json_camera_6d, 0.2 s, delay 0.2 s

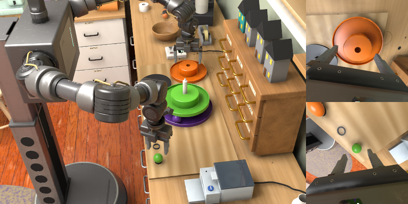R 18 179 1450, 5 76 64, 91 23 -35, 62. L 176 -209 1899, 5 76 64, 98 7 -16, 110. Base. Camera 2020, -5 -76 -65
{"right": {"position": [0.018, 0.179, 1.450], "rotation": [0.413, -0.603, 0.682, 0.909, 0.229, -0.348], "gripper": 0.062}, "left": {"position": [0.176, -0.209, 1.899], "rotation": [0.165, -0.643, 0.748, 0.985, 0.066, -0.161], "gripper": 0.110}, "base": [0.000, 0.000, 0.000]}

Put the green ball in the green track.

{"right": {"position": [0.019, 0.199, 1.467], "rotation": [0.413, -0.603, 0.682, 0.909, 0.229, -0.348], "gripper": 0.062}, "left": {"position": [0.176, -0.209, 1.899], "rotation": [0.165, -0.643, 0.748, 0.985, 0.066, -0.161], "gripper": 0.110}, "base": [0.000, 0.000, 0.000]}
